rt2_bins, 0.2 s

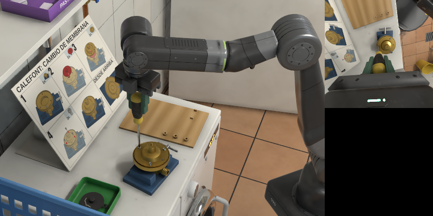R 546 -253 240, -1 -1 -100, -56 83 0, 29. Camera 923 725 1152, -31 -68 -66, -91 40 1

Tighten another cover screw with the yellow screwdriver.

0 128 127 128 129 127 37 210
